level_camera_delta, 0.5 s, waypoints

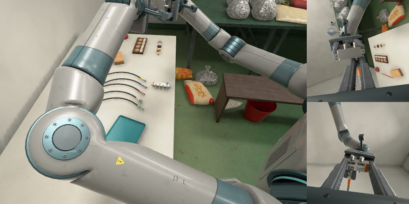R 33 292 692, -33 -27 -90, 8 -96 26, 54. L -2 303 685, 27 44 85, -13 90 -43, 11. Camera 1584, 0 76 65, 100 0 0

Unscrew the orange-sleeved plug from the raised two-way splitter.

R498496494551500484490 L500498503450500515489
